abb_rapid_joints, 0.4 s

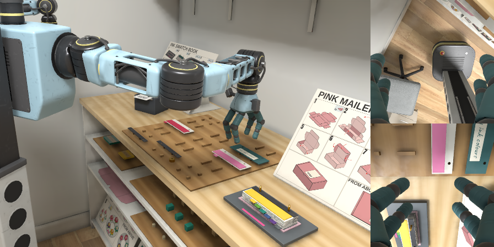R joints 104 107 -102 97 86 -92 25, 316 -585 131, -1 0 -100, 82 -57 0, 54, tips 19 -35 131, 19 35 131, -19 35 131, -19 -35 131. L joints 108 60 -93 115 -76 98 -33, 416 222 237, 0 0 -100, 0 -100 0, 112, tips 19 66 131, 19 -66 131, -19 -66 131, -19 66 131. Torso joints 673. Base. Camera -647 -794 538, 86 35 -36, 39 -92 4
T_ROB_R: MoveAbsJ [104.2,106.8,-101.9,97.0,85.9,-92.5,25.2], vmax, fine, tool0;
T_ROB_R: g_MoveTo 53.9;
T_ROB_R: Set_thumb [18.6,-35.2,130.8];
T_ROB_R: Set_index [18.6,34.9,130.9];
T_ROB_R: Set_middle [-18.6,35.1,130.7];
T_ROB_R: Set_ring [-18.6,-34.9,130.7];
T_ROB_L: MoveAbsJ [108.3,59.6,-93.0,115.4,-76.1,97.6,-33.5], vmax, fine, tool0;
T_ROB_L: g_MoveTo 111.7;
T_ROB_L: Set_thumb [18.6,66.1,131.0];
T_ROB_L: Set_index [18.6,-66.1,131.0];
T_ROB_L: Set_middle [-18.6,-66.1,131.0];
T_ROB_L: Set_ring [-18.6,66.1,131.0];
Set_torso [673.3];
Set_base [0.0,0.0,0.0];

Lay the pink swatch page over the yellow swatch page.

T_ROB_R: MoveAbsJ [98.7,95.3,-109.1,95.4,88.3,-79.6,34.9], vmax, fine, tool0;
T_ROB_R: g_MoveTo 54.4;
T_ROB_R: Set_thumb [18.6,-35.7,130.8];
T_ROB_R: Set_index [18.6,35.2,130.9];
T_ROB_R: Set_middle [-18.6,35.5,130.5];
T_ROB_R: Set_ring [-18.6,-35.2,130.5];
T_ROB_L: MoveAbsJ [108.3,59.7,-93.0,115.6,-76.0,97.6,-33.4], vmax, fine, tool0;
Set_base [0.1,0.0,0.0];
